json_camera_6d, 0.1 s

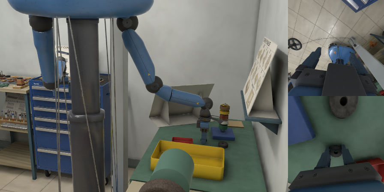R 351 258 1775, -1 96 28, -22 27 -94, 36. L -563 -14 2076, -2 96 28, 99 -2 13, 94. Base. Camera 1568, 2 -96 -28
{"right": {"position": [0.351, 0.258, 1.775], "rotation": [0.976, 0.071, -0.204, -0.216, 0.271, -0.938], "gripper": 0.036}, "left": {"position": [-0.563, -0.014, 2.076], "rotation": [-0.131, -0.276, 0.952, 0.991, -0.021, 0.130], "gripper": 0.094}, "base": [0.000, 0.000, 0.000]}

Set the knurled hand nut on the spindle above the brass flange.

{"right": {"position": [0.351, 0.255, 1.775], "rotation": [0.976, 0.070, -0.205, -0.216, 0.271, -0.938], "gripper": 0.028}, "left": {"position": [-0.563, -0.014, 2.076], "rotation": [-0.131, -0.276, 0.952, 0.991, -0.022, 0.130], "gripper": 0.094}, "base": [0.000, 0.000, 0.000]}
